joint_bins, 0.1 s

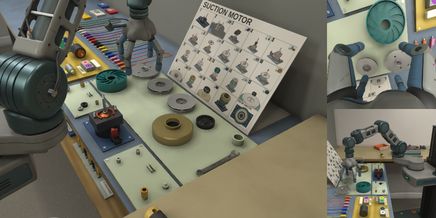R joints 41 -61 38 76 -4 65 6, 622 66 891, 0 3 -100, 95 31 1, 124, tips 0 -72 158, 72 0 157, 0 71 157, -71 0 158. Torso joints 541. Base. Camera 22 -642 1349, 58 57 -58, 71 -71 1

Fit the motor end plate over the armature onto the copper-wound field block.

114 141 141 111 132 134 118 198 128 128 128 128 128 128 128 128 128 128 128 128 128 128 128 128
